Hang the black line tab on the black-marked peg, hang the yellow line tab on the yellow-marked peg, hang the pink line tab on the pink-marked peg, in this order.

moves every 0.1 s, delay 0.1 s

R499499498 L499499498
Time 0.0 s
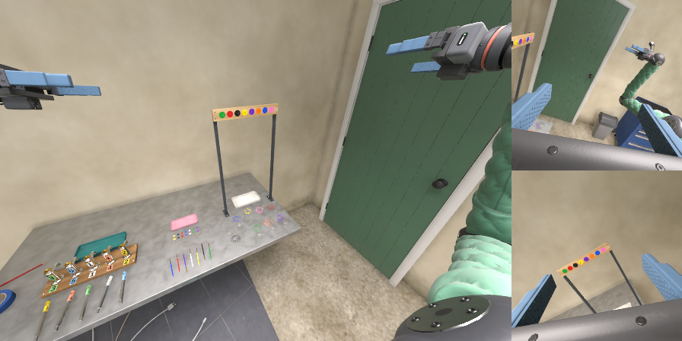C530 R593493371462507592590528535110e662603321 L415505353593507535536478409110e334609273

R500498497 L500499497
R500497499501500501500
R500496503501501502500
R500495506502502503500
R500493507502502504500
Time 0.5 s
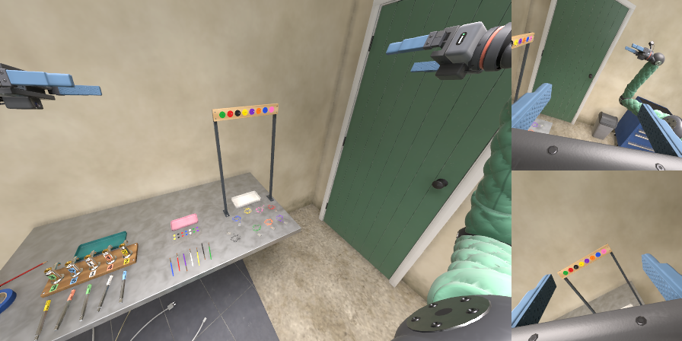C530 R593492373463506593589529534110e662603321 L415505353593507535536478409110e335609274

R500491509503503506500
R500488511504503507500
R501486513505504508500
R502485515506504509500
R502484517507505510500e496508501
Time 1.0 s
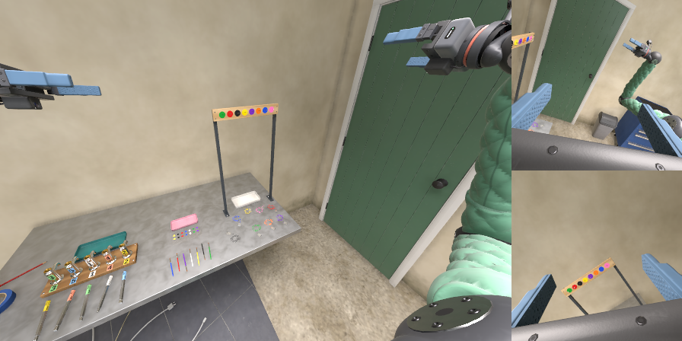C530 R594487379468496595587537531110e661603322 L415505352593507535536478409110e334609273

R502484519508505510500e496508501
R502483519509505510500e496508501
R501482519510504511500e494509503
R500481519511504511500e495508503
R499482519513503510500e493509503
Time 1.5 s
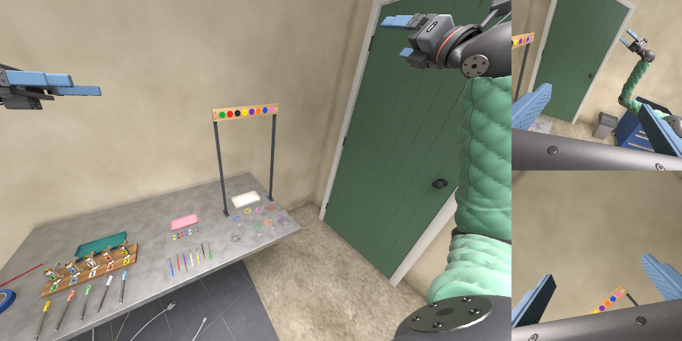C530 R596479390478476595582548531110e660604323 L415505352593507535536478409110e334609273

R497482518514503509500e494510503
R495483517515502508500e492509504 L499499498
R491484515515501507500e493509504
R488486514516499505500e493509503
R484488512517498504500e493509503
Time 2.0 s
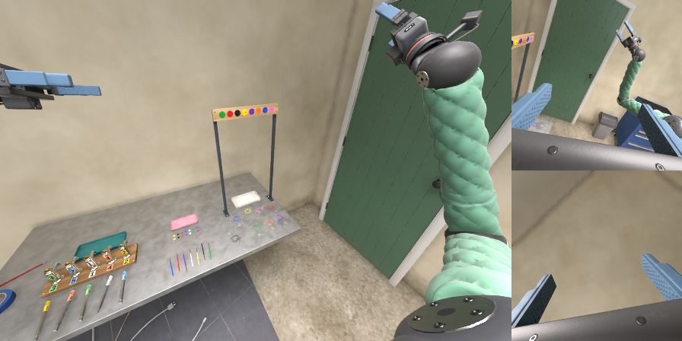C530 R594471400486452586576551541110e659605325 L415505352593507535536478409110e334609273

R479492510517497502500e493509503
R473495509516496499500e494508503
R467500508516494496500e494507503
R461505506515493494500e495508502
R457512505514491491500e494508502
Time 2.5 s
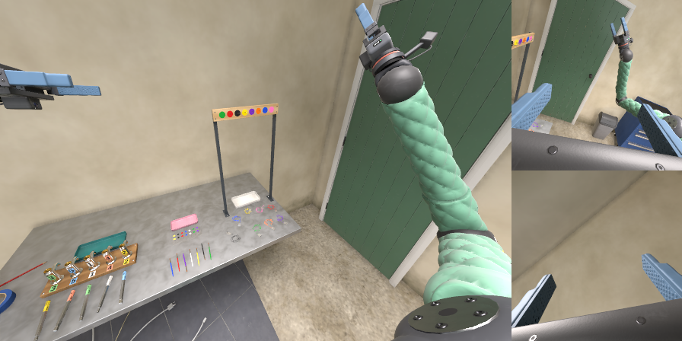C530 R581470406480430568573536559110e656606327 L415505352593507535536478409110e334609273

R451518505513490488500e495507502
R446526506511489486500e495508502
R443533506509488484500e494506503
R440542506506488481500e494507502
R439552507503488478500e494508502
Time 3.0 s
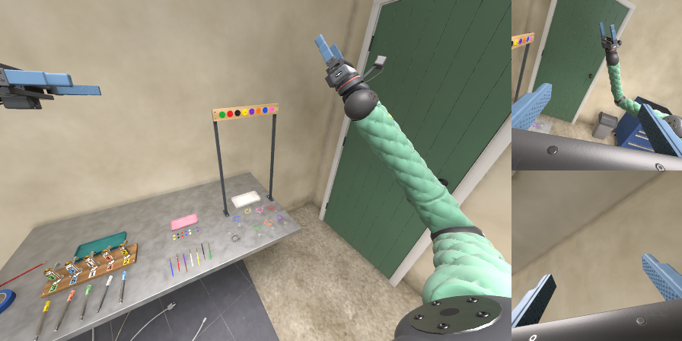C530 R555482411452427548565507576110e654608329 L415505352593507535536478409110e334609273

R438563510501488476500e491511503
R437578517499489475500e485519506
R429601527496489471500e476526510
R426614532492488470500e469531513
R437605527489489473500e470526513
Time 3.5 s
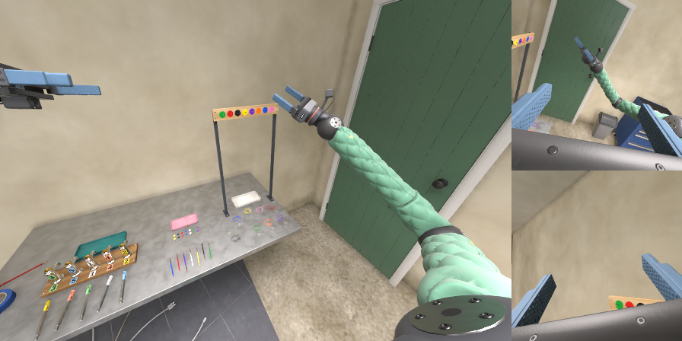C530 R523521421418455536547485587110e648613332 L415505352593507535536478409110e334608273

R447598521487491474500e474520511
R451601518485493474500e474518511
R455601515484495473500e475516511
R462598512485497473500e476514511
R467599510485499473500e476513511
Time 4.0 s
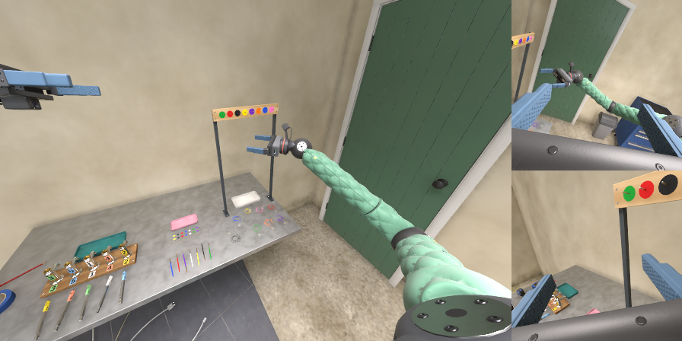C530 R498574432404504529529493596110e635624338 L415505352593507535536478409110e334609272

R474594508485501474500e477511510
R480589506486502474500e478509510
R486584504487503474500e478508510
R491576502488504476500e479508509
R494569501490506477500e480506509
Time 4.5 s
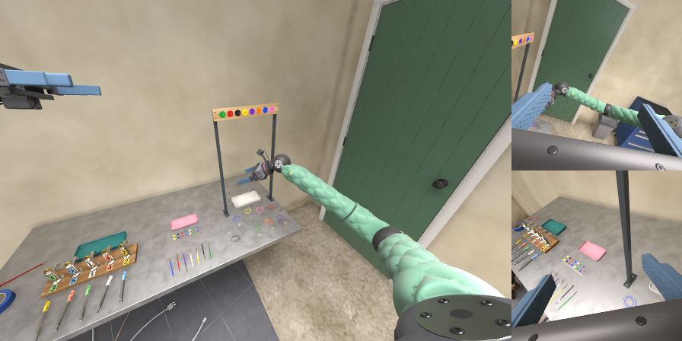C530 R488621437417551524530505595110e623630343 L416505352593507535536478409110e335609273

R497562500491506478500e481505508
R500555499493506480500e482505508
R503549499494506481500e484505506
R504543498495506483500e485505506
R504535499496506485500e486503506
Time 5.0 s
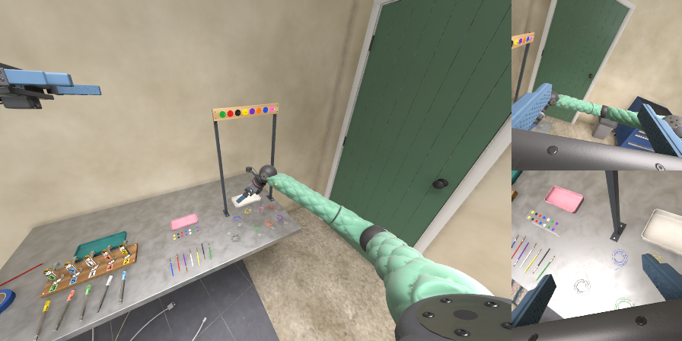C530 R488651437443579521542506591110e614633347 L416505352593507535536478409110e335608273

R504529499497506487500e488503505
R504523499498505489500e489502504
R504518499499504491500e491502503
R503513499499503493500
R502509498499502495500
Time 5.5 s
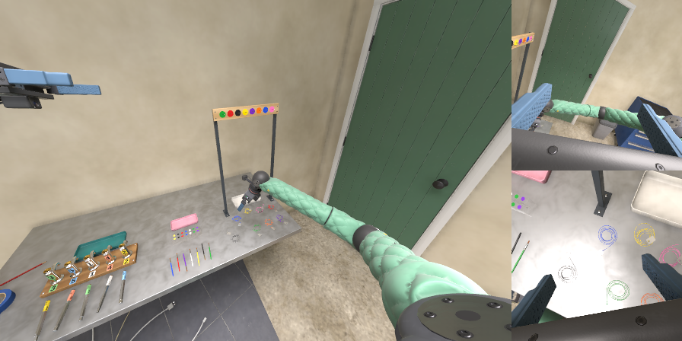C530 R490664437461590521551501586110e609634349 L416505352593507535536478409110e335608273

R501504499500501497500
hold
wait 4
R499498497
R499497497
hold
